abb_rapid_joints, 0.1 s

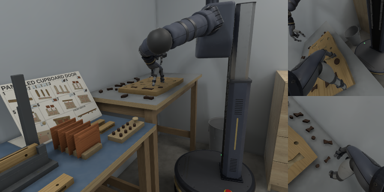R joints 82 88 -94 121 59 -51 44, 470 -385 973, 0 0 -100, 100 0 0, 50, tips 15 14 124, 23 80 125, 6 79 125, -10 40 66, -21 39 60. L joints 64 58 -84 124 96 -57 -47, 344 121 912, 0 0 -100, 26 97 0, 96, tips 16 12 123, 23 -102 125, 7 -107 125, -10 -41 67, -21 -39 61. Torso joints 725. Base. Camera 92 1173 1133, 30 -91 -27, -95 -30 -5
T_ROB_R: MoveAbsJ [82.5,88.1,-93.6,121.3,58.8,-51.2,44.3], vmax, fine, tool0;
T_ROB_R: g_MoveTo 50.5;
T_ROB_R: Set_thumb [15.1,14.0,124.0];
T_ROB_R: Set_index [23.3,79.6,125.1];
T_ROB_R: Set_middle [6.1,79.3,125.3];
T_ROB_R: Set_ring [-9.9,40.0,66.4];
T_ROB_R: Set_little [-21.3,39.0,59.9];
T_ROB_L: MoveAbsJ [64.1,57.6,-83.7,124.1,95.8,-57.2,-47.1], vmax, fine, tool0;
T_ROB_L: g_MoveTo 96.0;
T_ROB_L: Set_thumb [15.5,11.8,123.2];
T_ROB_L: Set_index [23.3,-102.0,125.5];
T_ROB_L: Set_middle [6.7,-106.5,125.2];
T_ROB_L: Set_ring [-9.9,-40.5,66.9];
T_ROB_L: Set_little [-21.3,-39.3,60.7];
Set_torso [725.2];
Set_base [0.0,0.0,0.0];

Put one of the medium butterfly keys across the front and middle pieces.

T_ROB_R: MoveAbsJ [82.4,88.1,-93.6,121.3,58.8,-51.2,44.4], vmax, fine, tool0;
T_ROB_R: Set_thumb [15.2,14.7,124.0];
T_ROB_R: Set_index [23.3,79.8,125.1];
T_ROB_R: Set_middle [6.1,79.2,125.8];
T_ROB_R: Set_ring [-9.9,40.1,66.9];
T_ROB_R: Set_little [-21.0,39.1,60.0];
T_ROB_L: MoveAbsJ [64.0,58.1,-83.6,124.1,96.1,-57.3,-47.7], vmax, fine, tool0;
T_ROB_L: g_MoveTo 84.9;
T_ROB_L: Set_thumb [14.6,-0.2,124.2];
T_ROB_L: Set_index [23.3,-94.0,125.5];
T_ROB_L: Set_middle [6.7,-95.5,125.2];
T_ROB_L: Set_ring [-10.3,-40.5,66.4];
T_ROB_L: Set_little [-20.9,-39.5,60.0];
Set_base [-0.1,0.0,0.0];
